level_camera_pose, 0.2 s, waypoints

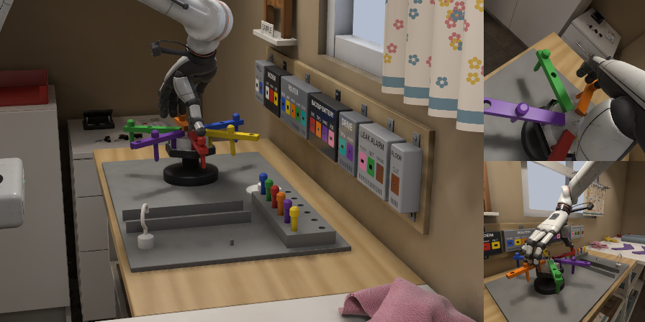R -135 450 1791, 3 100 -5, -39 5 92, 136, tips 22 -53 149, 30 185 147, 6 185 148, -17 185 144, -44 179 116. Base. Camera 583, 0 28 96, 100 0 0
R466613698503600495461505592136t500500500i500500500m500500500r500500500l500500500 B500500500

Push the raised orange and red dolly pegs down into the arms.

R466617697500600497461503592136i500500499r501489507l500500499
